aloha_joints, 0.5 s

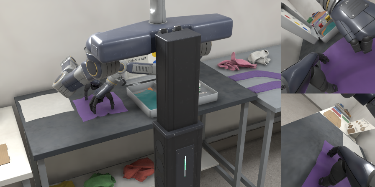R joints 9 45 -71 78 60 -62 -31, 423 114 18, 0 0 -100, 8 100 0, 80, tips 15 0 124, 23 95 126, 6 95 125, -10 40 66, -22 39 60. L joints 18 60 -59 39 86 -79 -86, 581 103 18, 0 -1 -100, 8 100 -1, 80, tips 15 1 124, 24 -95 126, 6 -94 126, -10 -40 66, -21 -39 60. Torso joints 636. Base. Camera -1145 629 924, 81 -38 -45, -44 -90 -3
[0.321, 1.042, -1.033, 0.682, 1.500, -1.372, -1.501, 0.84, 0.015, 0.001, 0.124, 0.024, -0.095, 0.126, 0.006, -0.094, 0.126, -0.010, -0.040, 0.066, -0.021, -0.039, 0.060, 0.159, 0.780, -1.231, 1.356, 1.040, -1.079, -0.544, 0.83, 0.015, 0.000, 0.124, 0.023, 0.095, 0.126, 0.006, 0.095, 0.125, -0.010, 0.040, 0.066, -0.022, 0.039, 0.060, 0.636, 0.000, 0.000, 0.000]

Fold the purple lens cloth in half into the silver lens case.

[0.312, 1.038, -1.030, 0.660, 1.500, -1.365, -1.518, 0.84, 0.015, 0.000, 0.124, 0.024, -0.095, 0.125, 0.006, -0.094, 0.125, -0.010, -0.040, 0.067, -0.022, -0.039, 0.060, 0.159, 0.770, -1.233, 1.341, 1.039, -1.066, -0.558, 0.83, 0.015, 0.000, 0.124, 0.023, 0.095, 0.125, 0.006, 0.094, 0.125, -0.010, 0.040, 0.067, -0.021, 0.039, 0.060, 0.636, 0.000, 0.000, 0.000]
